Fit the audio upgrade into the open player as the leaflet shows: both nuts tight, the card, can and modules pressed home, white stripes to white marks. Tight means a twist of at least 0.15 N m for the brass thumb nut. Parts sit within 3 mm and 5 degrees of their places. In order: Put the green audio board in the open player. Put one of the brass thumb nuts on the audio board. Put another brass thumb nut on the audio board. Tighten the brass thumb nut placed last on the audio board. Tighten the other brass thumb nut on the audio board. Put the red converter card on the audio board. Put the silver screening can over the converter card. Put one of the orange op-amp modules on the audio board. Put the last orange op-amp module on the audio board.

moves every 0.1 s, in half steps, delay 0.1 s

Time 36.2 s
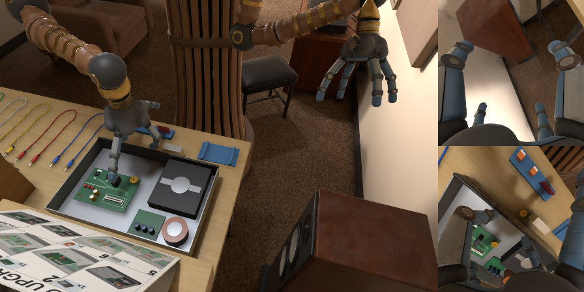C552 R433663383500600507592503462088t500445679i646500657m500553679r354500658e357591450 L603633401499582442400500501195t500610679i610500679m500390679r390500679e521626478

R506498558500550502500t500483500m500518500e500538551
R506500558498548502500t500483500m500518500
R504500558498548502500t500483500m500518500
R504502560498548502500t500483499m500518499
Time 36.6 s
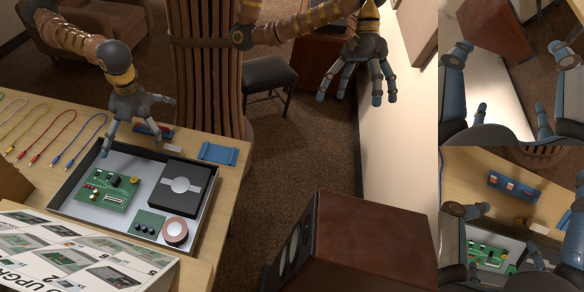C552 R434663395501600505571503430133t500423679i646500657m500576679r354500658e357600463 L603633401499582442400500501195t500610679i610500679m500390679r390500679e521626478

R504508558497548504500t500483499m500518499
R505516556497548504500t500482500m500518500
R506526550496544501500t500482500m500518500
R506538542496538501500t500490501m500513500
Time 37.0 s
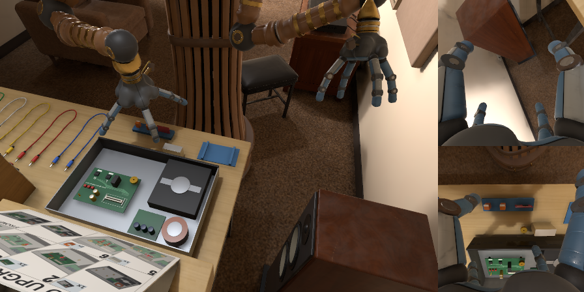C552 R435666407501600502540501408181t500399679i646500657m500600679r354500658e359609479 L603633401499582442400500501195t500610679i610500679m500390679r390500679e521626478

R504548531498528502500t500494500
R502552519t500496500
R500538510t500499500
R499516504
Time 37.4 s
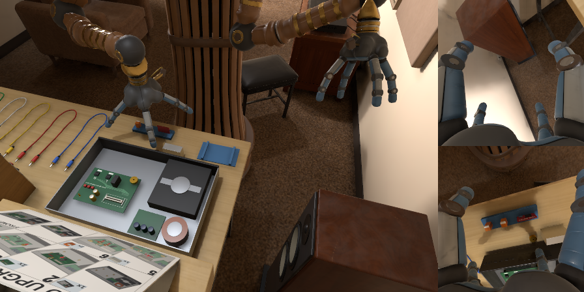C552 R436676413500600500524500403195t500389679i646500657m500609679r354500658e361612486 L603633401499582442400500501195t500610679i610500679m500390679r390500679e521626478

R500502502t500501500
hold
hold
R502514500
R502528498
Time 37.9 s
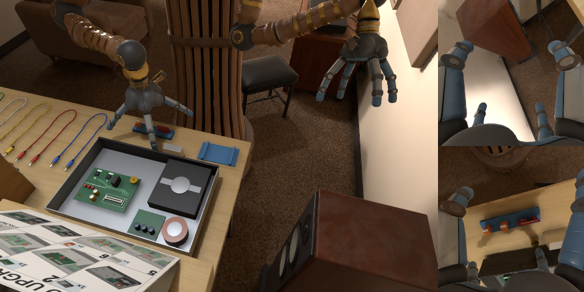C552 R436678413500600500525500403195t500390679i646500657m500609679r354500658e361612486 L603633401499582442400500501195t500610679i610500679m500390679r390500679e521626478

R502526500
R502516500
R502508502
R502506502
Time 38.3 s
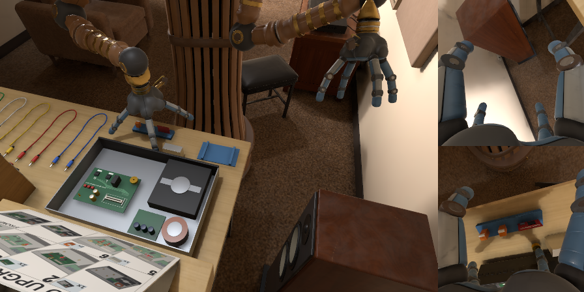C552 R436683413500600500525500403195t500390679i646500657m500609679r354500658e362612486 L603633401499582442400500501195t500610679i610500679m500390679r390500679e521626478

hold
hold
hold
R499500506
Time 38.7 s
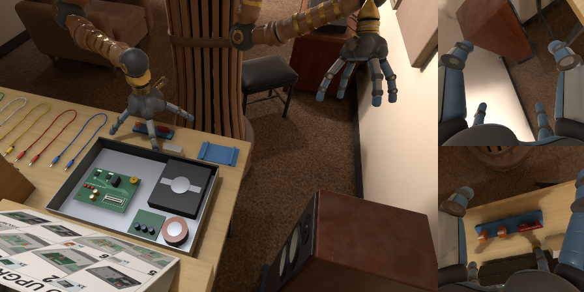C552 R436683413501600499525499403195t500390679i646500657m500610679r354500658e362612487 L603633401499582442400500501195t500610679i610500679m500390679r390500679e521626478

R498500512
R496500520
R495500523
R495500523m500497501
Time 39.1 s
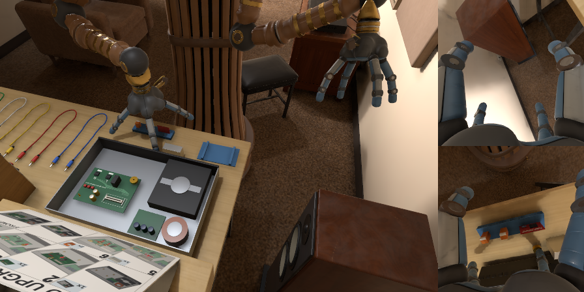C552 R435684415501600499525499403195t500390679i646500657m500611678r354500658e360611489 L603633401499582442400500501195t500610679i610500679m500390679r390500679e521626478

R495500523
R495500522
R497500516m500497501
R498496510
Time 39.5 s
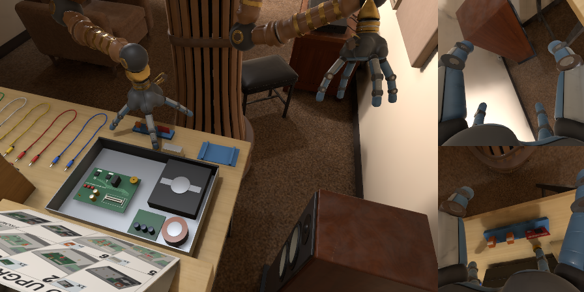C552 R434684420501600499525499403195t500390679i646500657m500611678r354500658e358610491 L603633401499582442400500501195t500610679i610500679m500390679r390500679e521626478

R499492504m500496501
R500480502
R502470502m499500500
R502476502m500502500
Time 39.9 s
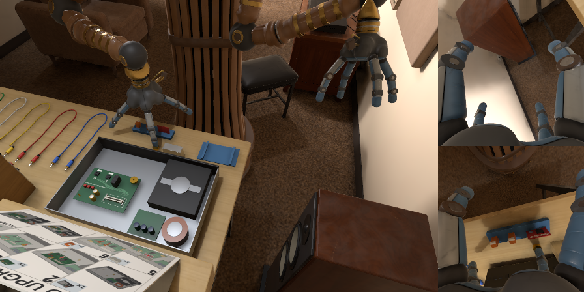C552 R434681420501600500525500403195t500390679i646500657m500607679r354500658e357610491 L603633401499582442400500501195t500610679i610500679m500390679r390500679e521626478

hold
hold
hold
hold
R502480498t500503500m500497500
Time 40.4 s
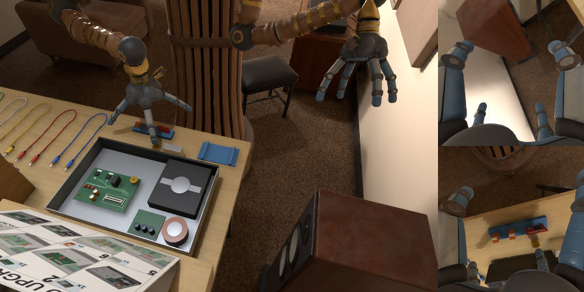C552 R434679420500600500525500403195t500390679i646500657m500610679r354500658e357610491 L603633401499582442400500501195t500610679i610500679m500390679r390500679e521626478

R503460496t500509500m500492500
R504454493500492500500t500512500m500489500
R503460486500484502500t500510499m500490499
R503468484498472502500t500507499m500490499
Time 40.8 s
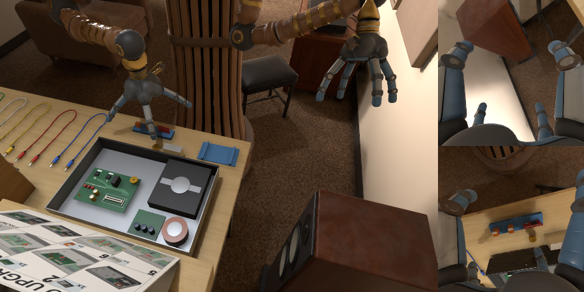C552 R435671419500600500529500404179t500401679i646500657m500599679r354500658e357609487 L603633401499582442400500501195t500610679i610500679m500390679r390500679e521626478

R505476485496464499500t500505500m500489500
R505482485496462499500t500505500m500488500
R506484483498462500500t500507500m500488500
R505486478498462502500t500508500m500488500
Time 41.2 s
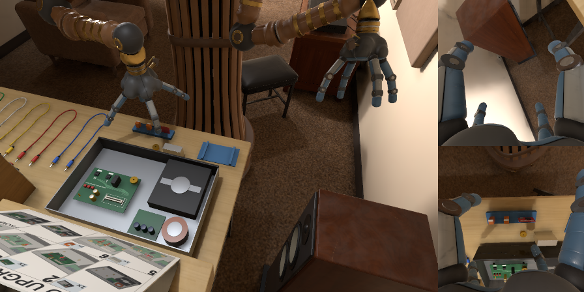C552 R436666415501600498553498415157t500409679i646500657m500585679r354500658e353603478 L603633401499582442400500501195t500610679i610500679m500390679r390500679e521626478

R507490477496462501500t500508500m500488500
R509494477496460499500t500508500m500488500
R506494479498460500500t500508500m500488500
R507496477496462501500t500508500m500488500
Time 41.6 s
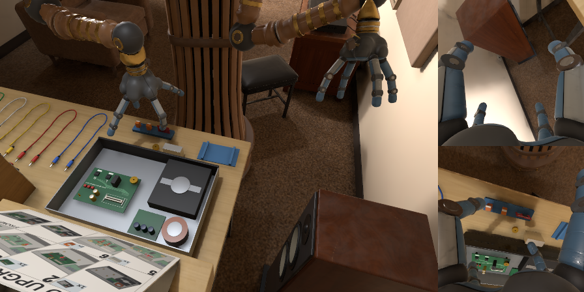C552 R437665410501600496574497432134t500418679i646500657m500572679r354500658e350598471 L603633401499582442400500501195t500610679i610500679m500390679r390500679e521626478

R507498477496462501500t500508500m500488500
R505500477496462501500t500508500m500488500
R507502477496462501500t500511500m500488500
R506504479496462501500t500512500m500488500
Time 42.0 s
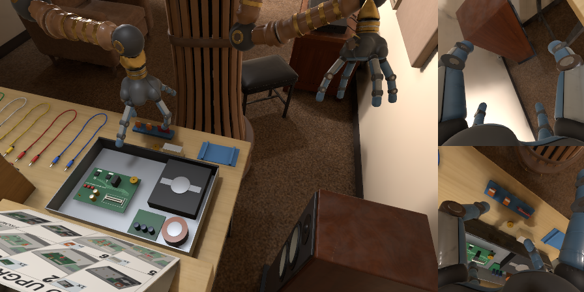C552 R438665404501600494592497461106t500430679i646500657m500556679r354500658e348590461 L603633401499582442400500501195t500610679i610500679m500390679r390500679e521626478

R506506479496462501500t500512500m500488500
R506508479497462504500t500512500m500488500
R506512481497462504500t500512500m500488500
R506516483496462501500t500512500m500487500
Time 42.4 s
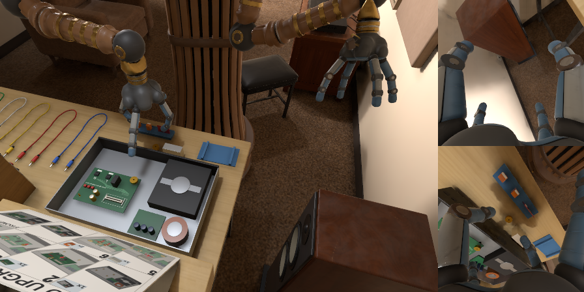C552 R440666399501600492599498490075t500446679i646500657m500541679r354500658e348584453 L603633401499582442400500501195t500610679i610500679m500390679r390500679e521626478

R505518485496464501500t500512500m500487500
R505526487496472501500t500512500m500494500
R503536486498482502500t500512500m500495499
R502538492t500512500
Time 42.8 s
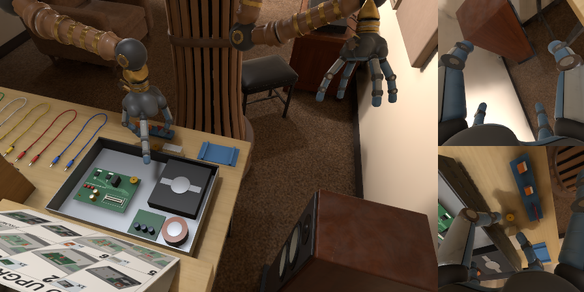C552 R441672395502599490599500514047t500462679i646500657m500529679r354500658e349582449 L603633401499582442400500501195t500610679i610500679m500390679r390500679e521626478

R503534496498498500500t500502499i499500501m500493498r500500501
R502520500t500509494i496500504m500481491r504500504
Rt500502500i500501500m500499500r499500500
Rt500509498i497500502m500493496r503500502
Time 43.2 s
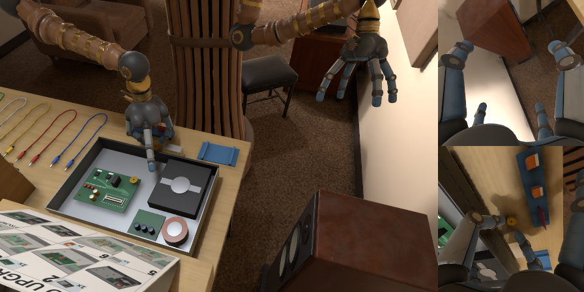C552 R441678394502599490599500516024t500473676i644500659m500517674r356500659e351584449 L603633401499582442400500501195t500610679i610500679m500390679r390500679e521626478

Rt500514494i492500506m500486491r504500504
Rt500499502i502500498m500508503r498500498
Rr495500496
Rm500515508r495500496
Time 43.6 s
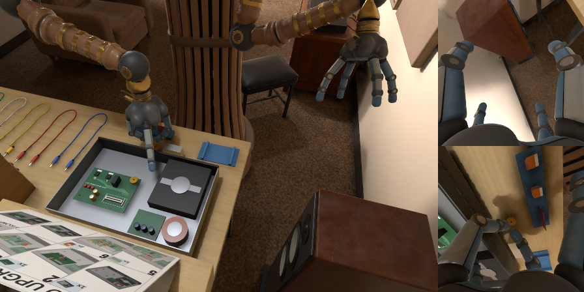C552 R441678394502599489599500516018t500479676i642500661m500516674r357500661e351584449 L603633401499582442400500501195t500610679i610500679m500390679r390500679e521626478

hold
R500500502
R500508502
R500518502
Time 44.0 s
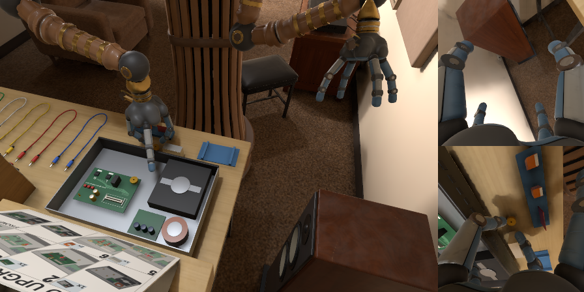C552 R441679394502599489599500516033t500473679i645500658m500526679r354500658e351584449 L603633401499582442400500501195t500610679i610500679m500390679r390500679e521626478

R500522502
R500522502
R500520502500500500500
R500514502
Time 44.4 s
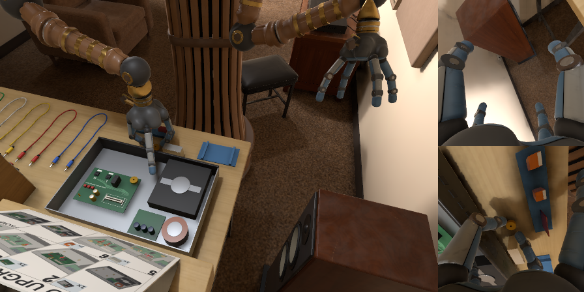C552 R441684394502599490599500516033t500473679i645500657m500526679r354500658e352586450 L603633401499582442400500501195t500610679i610500679m500390679r390500679e521626478

R500506502
hold
hold
hold
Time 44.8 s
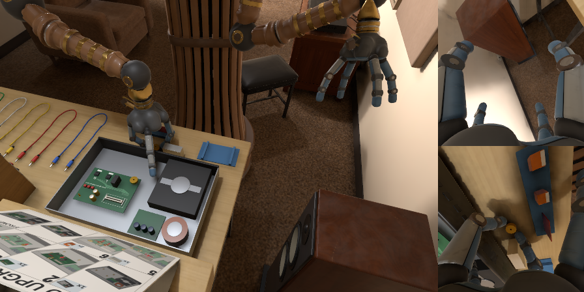C552 R440685394502599490599500516033t500473679i645500657m500526679r354500658e352586450 L603633401499582442400500501195t500610679i610500679m500390679r390500679e521626478

Rt500505500m500495500
hold
Rt500505500m500495500
Rt500505500m500494500
Rt500505500m500494500
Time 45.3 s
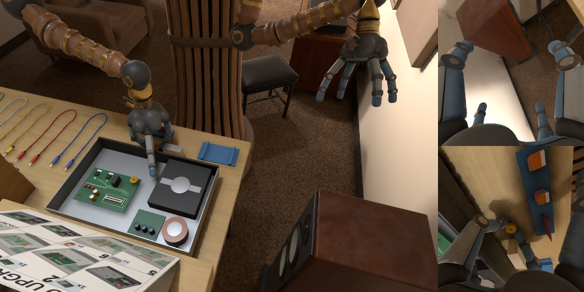C552 R440685394502599490599500516022t500480679i645500657m500521679r354500658e352586450 L603633401499582442400500501195t500610679i610500679m500390679r390500679e521626478

Rt500503500m500499500
R502500502t500504497i499500501m500494496r501500501
Rt500507495i497500503m500488493r505500504
Rt500510494i493500505m500484491r507500506
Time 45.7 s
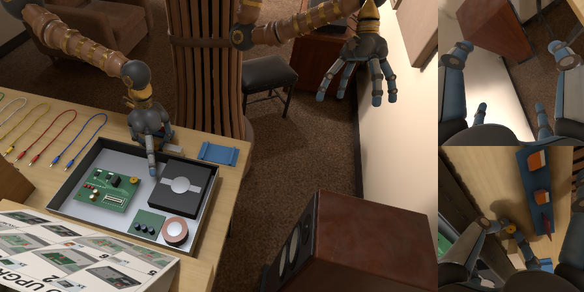C552 R440685394502599490599500516019t500481679i644500658m500519679r356500659e352586450 L603633401499582442400500501195t500610679i610500679m500390679r390500679e521626478

Ri492500506r508500506
R500496502i492500506r508500506
R500490502i492500505r508500506
R500474502i492500505r508500505
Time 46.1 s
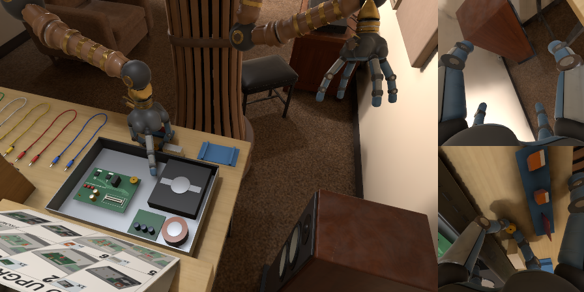C552 R440685394502599490599500516018t500481678i634500666m500519679r366500667e352586450 L603633401499582442400500501195t500610679i610500679m500390679r390500679e521626478

R502450502i492500505r508500505
R498424498500498500500r508500505
R493406492500492500500i495500503r508500505
R478410477502486500500i494500503r508500504
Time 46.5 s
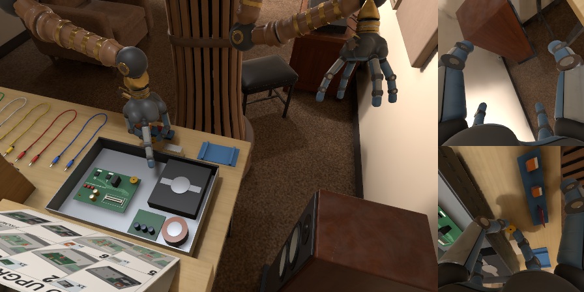C552 R440670393502599489598500519018t500481678i627500671m500519679r376500673e348580448 L603633401499582442400500501195t500610679i610500679m500390679r390500679e521626478

R456428454502478500500
R440454436500472500500i496500503r504500502
R430478426500472500500i497500502r504500502
R424494423500472500500i496500503
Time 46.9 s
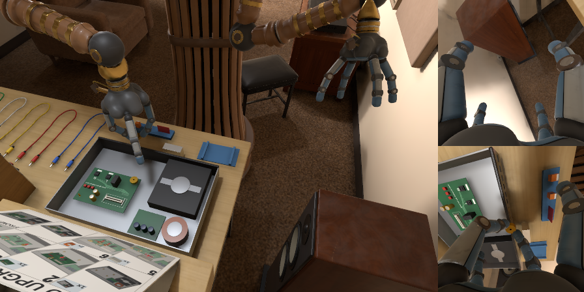C552 R428659380504599490593500537018t500481678i621500674m500519679r382500676e342567445 L603633401499582442400500501195t500610679i610500679m500390679r390500679e521626478

R425498421500472500500i495500503
R427498421500472500500
R428496424498472500500
R426496423498472500500
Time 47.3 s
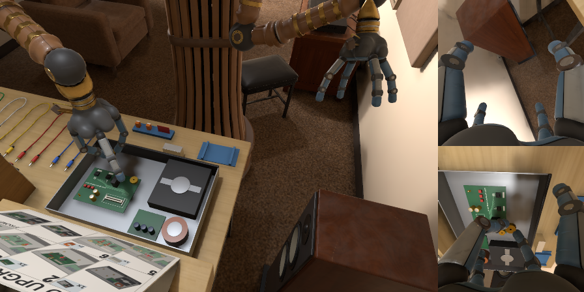C552 R411659362506599492583499556018t500481678i617500677m500519679r384500677e340560442 L603633401499582442400500501195t500610679i610500679m500390679r390500679e521626478

R426498423498472500500
R430504426498472502500e516484471
R435514431498474502500e523492468
R452526447498480502500
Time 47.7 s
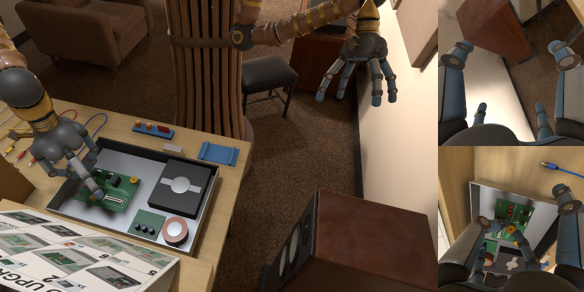C552 R396661346508599494569499573018t500481678i617500677m500519679r384500677e343556437 L603633401499582442400500501195t500610679i610500679m500390679r390500679e521626478

R472536470498490502500
R488534489498496502500
R496522499
R502510502
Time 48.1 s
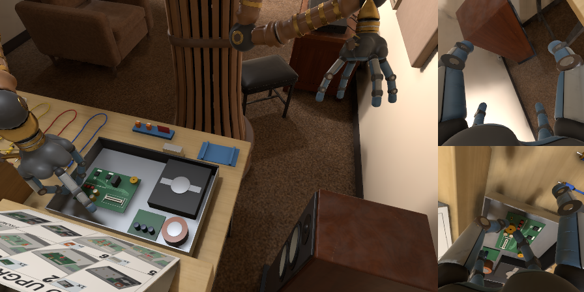C552 R391668341508599494565499576018t500481678i617500677m500519679r384500677e346560435 L603633401499582442400500501195t500610679i610500679m500390679r390500679e521626478

R504504503
R504502503
hold
hold
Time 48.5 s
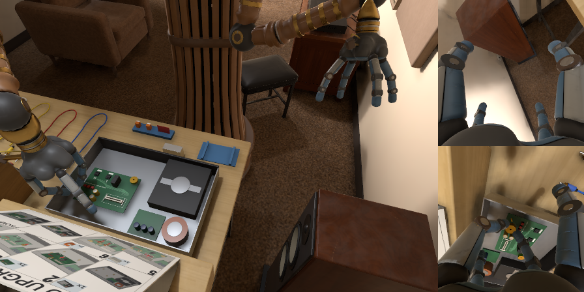C552 R391669341508599493565500576018t500481678i617500677m500519679r384500677e347561435 L603633401499582442400500501195t500610679i610500679m500390679r390500679e521626478

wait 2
R502506502
R502514502
R502520502
R502518500
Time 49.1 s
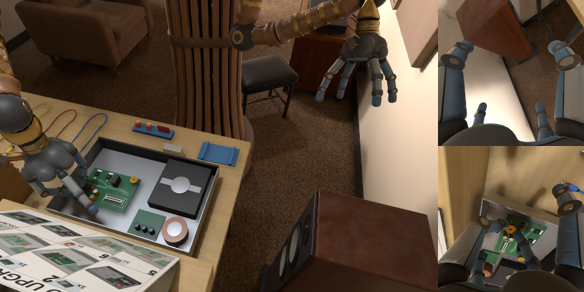C552 R392671341508599493565500576018t500481678i617500677m500519679r384500677e348563435 L603633401499582442400500501195t500610679i610500679m500390679r390500679e521626478

R502512502
R502508502
R502506502
R502506502
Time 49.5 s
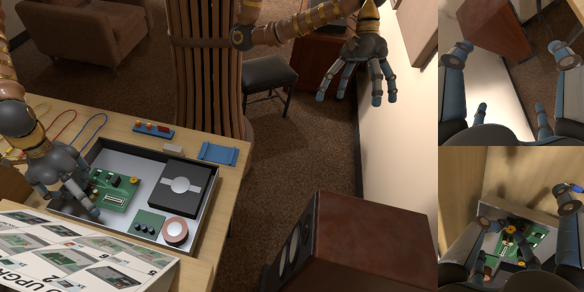C552 R392675341508599493565500576018t500481678i617500677m500519679r384500677e349564435 L603633401499582442400500501195t500610679i610500679m500390679r390500679e521626478

R502504502
hold
R502498502
hold
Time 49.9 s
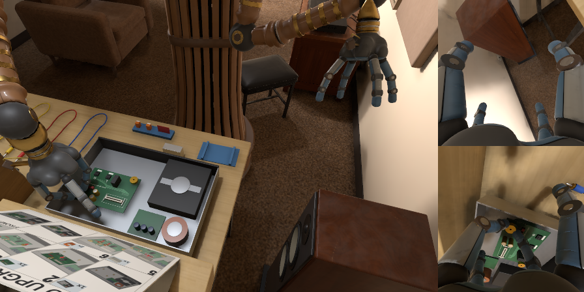C552 R392676341508599493565500576018t500481678i617500677m500519679r384500677e349565435 L603633401499582442400500501195t500610679i610500679m500390679r390500679e521626478

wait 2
Rt500505497m500492496
Rt500499500m500499500
Rm500501500
Rt500499500m500502500
Rt500499499m500502499
Rt500498499m500502499
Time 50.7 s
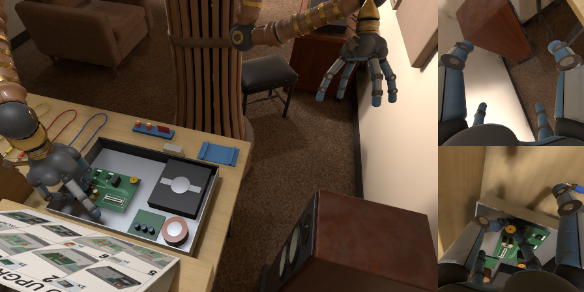C552 R392676341508599493565500576022t500479679i617500677m500521679r384500677e349565435 L603633401499582442400500501195t500610679i610500679m500390679r390500679e521626478

Rt500498500m500502500
Ri513500493m500502500r486500493
Ri517500491r483500491
Rt500499500i517500490r483500490
